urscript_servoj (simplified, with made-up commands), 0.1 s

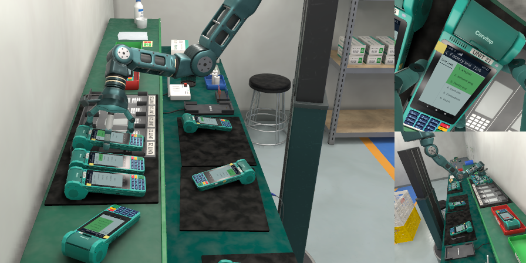R joints -33 30 76 36 -83 108, 488 335 232, 16 7 -98, 24 -97 -3, 112, tips 0 -59 155, 58 34 152, -58 33 152. Torso joints 813. Base. Camera 22 1591 906, 14 -89 -44, -99 -16 3
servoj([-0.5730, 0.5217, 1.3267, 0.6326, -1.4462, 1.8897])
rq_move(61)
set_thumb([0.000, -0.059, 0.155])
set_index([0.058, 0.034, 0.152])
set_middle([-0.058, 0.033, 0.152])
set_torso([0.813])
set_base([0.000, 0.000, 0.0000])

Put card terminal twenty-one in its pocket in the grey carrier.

servoj([-0.5727, 0.5181, 1.3111, 0.6358, -1.4280, 1.8761])
rq_move(87)
set_thumb([0.000, -0.031, 0.153])
set_index([0.043, 0.025, 0.153])
set_middle([-0.045, 0.026, 0.153])
set_base([0.000, 0.000, 0.0006])
